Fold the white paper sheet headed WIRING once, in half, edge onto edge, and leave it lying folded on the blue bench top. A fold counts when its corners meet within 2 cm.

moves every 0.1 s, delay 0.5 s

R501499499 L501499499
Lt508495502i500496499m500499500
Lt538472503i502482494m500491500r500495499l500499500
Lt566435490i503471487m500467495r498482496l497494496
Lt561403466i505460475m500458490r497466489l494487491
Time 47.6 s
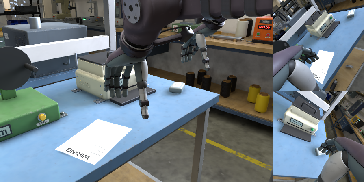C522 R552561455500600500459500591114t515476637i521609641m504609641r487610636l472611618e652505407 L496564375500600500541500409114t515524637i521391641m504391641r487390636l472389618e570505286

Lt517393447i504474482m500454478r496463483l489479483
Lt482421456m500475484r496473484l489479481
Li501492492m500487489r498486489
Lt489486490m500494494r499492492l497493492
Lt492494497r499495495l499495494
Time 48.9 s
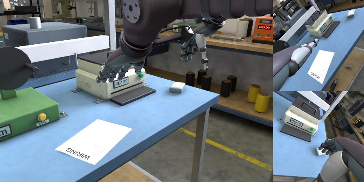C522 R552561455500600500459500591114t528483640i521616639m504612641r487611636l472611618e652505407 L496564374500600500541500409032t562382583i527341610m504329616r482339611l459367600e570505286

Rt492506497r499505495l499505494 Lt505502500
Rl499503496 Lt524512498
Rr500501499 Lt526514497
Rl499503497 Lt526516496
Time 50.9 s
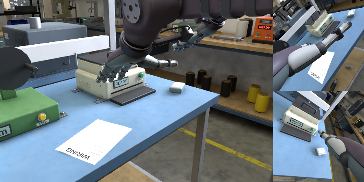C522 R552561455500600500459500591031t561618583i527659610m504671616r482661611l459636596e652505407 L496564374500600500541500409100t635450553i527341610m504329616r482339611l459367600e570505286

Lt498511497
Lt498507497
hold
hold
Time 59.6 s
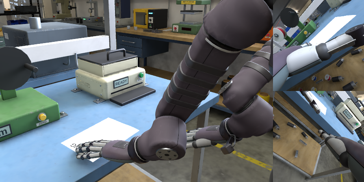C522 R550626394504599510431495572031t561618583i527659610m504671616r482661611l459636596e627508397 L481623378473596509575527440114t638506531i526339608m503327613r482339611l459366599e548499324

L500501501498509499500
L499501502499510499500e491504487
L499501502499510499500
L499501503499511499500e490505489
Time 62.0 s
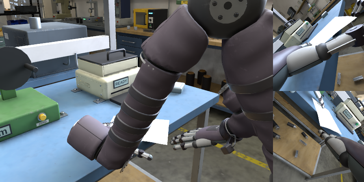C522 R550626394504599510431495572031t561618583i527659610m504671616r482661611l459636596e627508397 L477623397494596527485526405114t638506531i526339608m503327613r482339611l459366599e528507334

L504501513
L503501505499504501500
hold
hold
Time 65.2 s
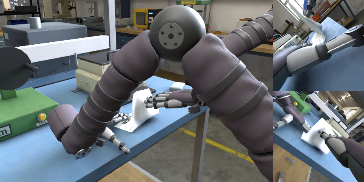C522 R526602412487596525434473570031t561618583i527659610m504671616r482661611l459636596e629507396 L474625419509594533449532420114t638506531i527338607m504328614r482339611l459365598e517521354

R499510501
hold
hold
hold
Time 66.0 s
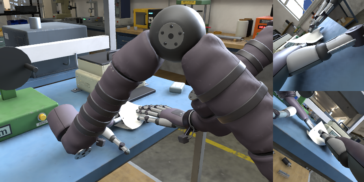C522 R518618418474590535438456566032t561618583i527659610m504671616r482661611l459636596e613515394 L474625419509594532449532420114t638506531i527338607m504328614r482339611l459365598e517521354

R542472471490500488500
R544482470490500488500
R543496471491500489500
R540506474493501491500
R535516478494501493500
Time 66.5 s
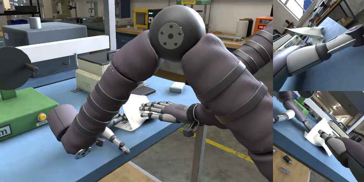C522 R521613416477591533437460567032t561618583i527659610m504671616r482661611l459636596e619510394 L474625419509594532449532420114t638506531i527338607m504328614r482339611l459365598e517521354

R530522480496500495500
R524528484497500497500
R520531488498500498500
R513524492
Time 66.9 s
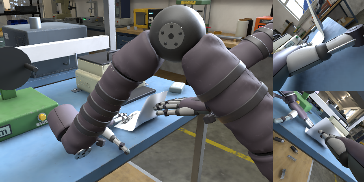C522 R537605405490597522433477571032t561618583i527659610m504671616r482661611l459636596e633504394 L474625419509594532449532420114t638506531i527338607m504328614r482339611l459365598e517521354

hold
hold
hold
hold
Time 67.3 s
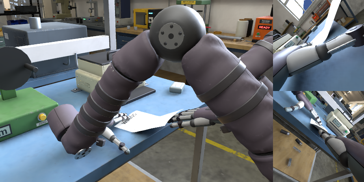C522 R547611398496599517432485572032t561618583i527659610m504671616r482661611l459636596e635503393 L474625419509594532449532420114t638506531i527338607m504328614r482339611l459365598e517521354

hold
L501492499
L502484497
L505481493498501501500
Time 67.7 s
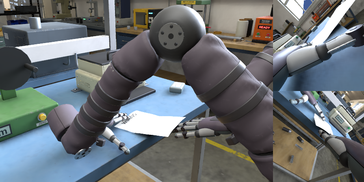C522 R550618396497599516432487572032t561618583i527659610m504671616r482661611l459636596e633504393 L474625419509594532449532420114t638506531i527338607m504328614r482339611l459365598e517521354

L510483488499502500500
L515488481500504500500l500499498
L520492474500505500500
L525497469500505500500
L526502469500505500500
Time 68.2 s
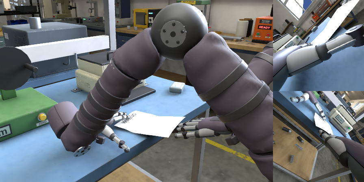C522 R550618396497599516432487572032t561618583i527659610m504671616r482661611l459636596e633504393 L474623419508594532449531420114t638506531i527340610m504329616r482339611l459365598e518520353

L521507476
L514510484
L507514492
L503516496
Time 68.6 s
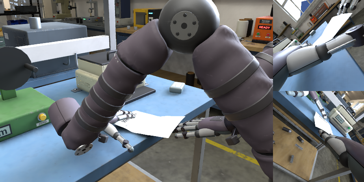C522 R550618396497599516432487572032t561618583i527659610m504671616r482661611l459636596e633504393 L479618412509595531445531422114t638506531i527341610m504329616r482339611l459366600e521516348

L502513499
L501507500500501500500
hold
hold
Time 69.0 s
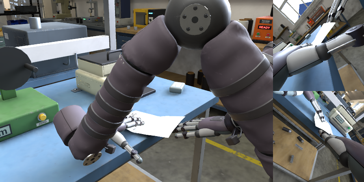C522 R550618396497599516432487572032t561618583i527659610m504671616r482661611l459636596e633504393 L485621405510595531442531424114t638506531i527341610m504329616r482339611l459367600e523513343

hold
hold
R493502505503500502500
R485505510507500505500
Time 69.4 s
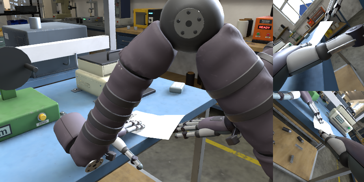C522 R550618396497599516432487572032t561618583i527659610m504671616r482661611l459636596e633504393 L485624404511594531442532425114t638506531i526338607m503327613r482339611l459367600e521514345

R479507515509500507500
R477505516509500508500
R480499515507500507500
R482491512506500505500
R483486511
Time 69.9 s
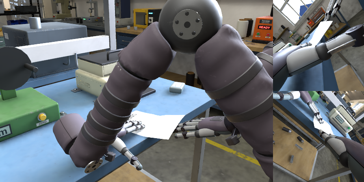C522 R550618396497599516432486572032t561618583i527659610m504671616r482661611l459636596e632504393 L485625404512594532442532425114t638506531i526338607m503327613r482339611l459367600e520515345

R483484512
R481487513
R480491514
R479497514
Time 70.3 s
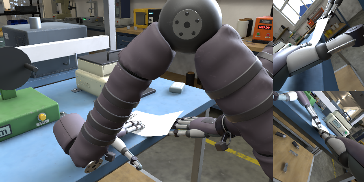C522 R542620402490596525434474570032t561618583i527659610m504671616r482661611l459636596e625507391 L485625404512594532442533425114t638506531i526338607m503327613r482339611l459367600e520515345

R479502514
R480507514
R482511512
R488509508
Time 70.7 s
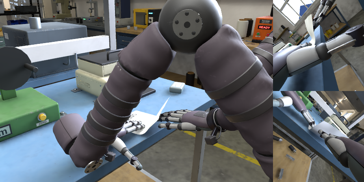C522 R536615406487595528434471570032t561618583i527659610m504671616r482661611l459636596e624507392 L485625404512594532442533425114t638506531i526338607m503327613r482339611l459367600e520515345

hold
R499501501
hold
hold
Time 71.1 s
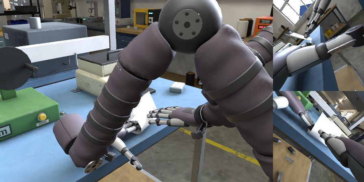C522 R529615410488595528434471570032t561618583i527659610m504671616r482661611l459636596e620510394 L485625404512594532442533425114t638506531i526338607m503327613r482339611l459367600e520515345

hold
hold
L501495499
L499490498
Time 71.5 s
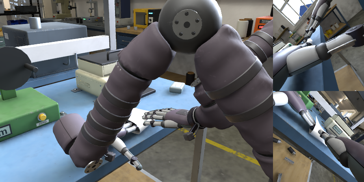C522 R525618413487595528434471570032t561618583i527659610m504671616r482661611l459636596e617512395 L485625404512594532442533425114t638506531i526338607m503327613r482339611l459367600e520515345

R501502500 L494489495
R501505500501500501500 L489492491
R501508500 L481495485
R501508500501500502500 L475497480
R501509500501500502500 L473496476
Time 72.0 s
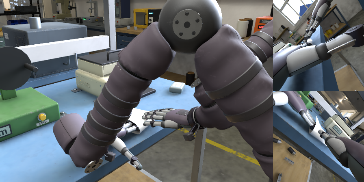C522 R525618413487595528434470570032t561618583i527659610m504671616r482661611l459636596e617512395 L485625404512594532442533425114t638506531i526338607m503327613r482339611l459367600e520515345

R501510500502500502500 L474494474
R500511500 L475489472
R500511500502500501500 L477487471
R500511500502500502500 L484489479
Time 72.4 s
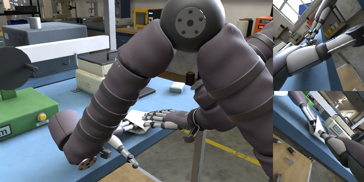C522 R525619413487595529435470569032t561618583i527659610m504671616r482661611l459636596e616513394 L482622402511595531442531425114t638506531i527341610m504329616r482339611l459367600e521514344

R501511500 L492493488
Rm501499501
R502506500500500500500
Ri501497504m501497504
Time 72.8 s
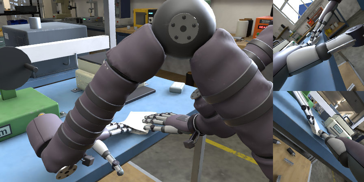C522 R525623413485594530435467569032t561618583i527659610m504671616r482661611l459636596e613514394 L473620394511595531442531425114t638506531i527341610m504329616r482339611l459367600e517517343

Ri501496504
Ri501495505m502496505
Rm502495505
Ri500494506m501495506
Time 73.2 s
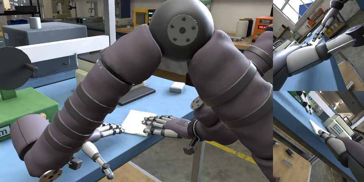C522 R524626413483593533436464568034t561618583i527662607m503673613r482661611l459636596e611516393 L468618388511595531442531425114t638506531i527341610m504329616r482339611l459367600e516517342

R502502499i500494506m501495506
Ri500494507m501494506
Rm501494506
Ri500494507m501494506
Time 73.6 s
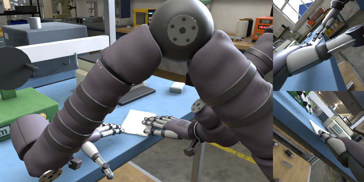C522 R524626414482592534436463568034t561618583i527662607m504673613r482661611l459636596e610516392 L468618388511595530442531425114t638506531i527341610m504329616r482339611l459367600e516517342

Ri500494507
Ri500494507m501495506
R502504500
R501509501500499502500i500494507m501494507
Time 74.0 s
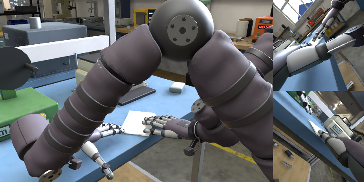C522 R524626414482592534437463568033t561618583i527660608m504672615r482661611l459636596e610516392 L468618388511595530442531425114t638506531i527341610m504329616r482339611l459367600e516517342

R500514503502498507500i500494507
R500514502501498507500i500494507
R501511501
hold
hold
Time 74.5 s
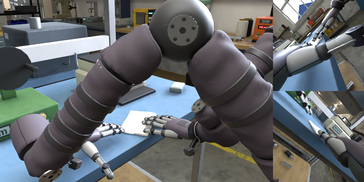C522 R524626414481592534437462568032t561618583i527660609m504671616r482661611l459636596e610516392 L468618388511595530442531425114t638506531i527341610m504329616r482339611l459367600e516517342

Ri500493507
hold
hold
hold
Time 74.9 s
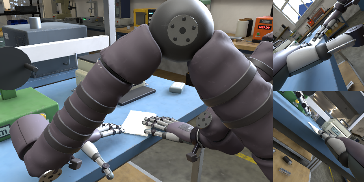C522 R523628414472589537439454565032t561618583i527660609m504671616r482661611l459636596e607518391 L468618388511595530442531425114t638506531i527341610m504329616r482339611l459367600e516517342

hold
Ri499493508
hold
hold
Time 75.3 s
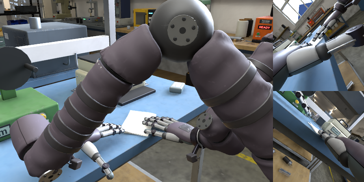C522 R523628415471588537440453565032t561618583i527660609m504671616r482661611l459636596e607518391 L468618388511595530442531425114t638506531i527341610m504329616r482339611l459367600e516517342

Ri499492508
hold
hold
hold
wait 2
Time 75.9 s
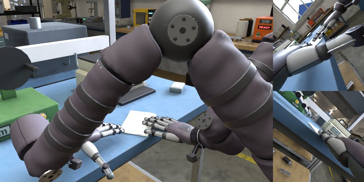C522 R523628415471588537440453565032t561618583i527660609m504671616r482661611l459636596e607518391 L468618388511595530442531425114t638506531i527341610m504329616r482339611l459367600e516517342

Rm502494506
hold
hold
Ri499492509
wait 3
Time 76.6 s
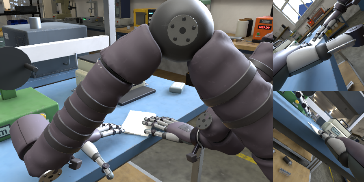C522 R523628415472588537440453565032t561618583i527660609m504671616r482661611l459636596e607518391 L468618388511595530442531425114t638506531i527341610m504329616r482339611l459367600e516517342

hold
hold
Rm502495506
Ri499491508
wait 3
Ri499492509
R503504499
R503502499
